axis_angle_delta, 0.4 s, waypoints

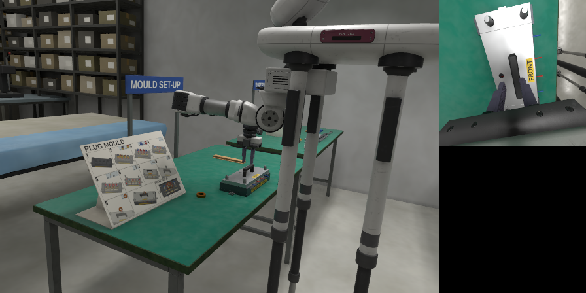R 430 -258 125, 1 0 -100, -100 -5 -1, 30. Base. Camera -156 1115 523, 47 -86 -22, -87 -49 6

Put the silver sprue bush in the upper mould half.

position: 8.8 1.2 3.5; rotation: -0.18 -0.02 0.98 12.9; gripper: 5.2
base: 0.0 0.0 0.0
